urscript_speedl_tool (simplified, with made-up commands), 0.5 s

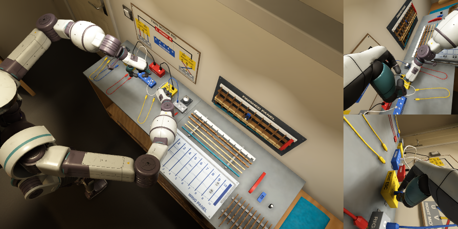R -31 1377 822, 43 66 62, -71 -18 68, 0, tips 20 46 152, 24 71 155, 9 56 79. L -185 1084 757, -1 100 0, -100 -1 -2, 7, tips 24 -39 133, 27 -78 135, 9 -54 92. Base. Camera 1421, -1 90 43, 100 1 0

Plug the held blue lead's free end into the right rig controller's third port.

right: speedl(in_tool([0.009, -0.005, 0.009, 0.00, 0.00, 0.00]), a=5)
right: rq_move(255)
right: set_thumb([0.000, 0.000, 0.000])
right: set_index([0.000, 0.000, 0.000])
right: set_middle([0.000, 0.000, 0.000])
left: speedl(in_tool([0.000, 0.000, 0.000, 0.00, 0.00, 0.00]), a=5)
left: rq_move(239)
left: set_thumb([0.000, 0.000, 0.000])
left: set_index([0.000, 0.000, 0.000])
left: set_middle([0.000, 0.000, 0.000])
set_base([0.000, 0.000, 0.000])
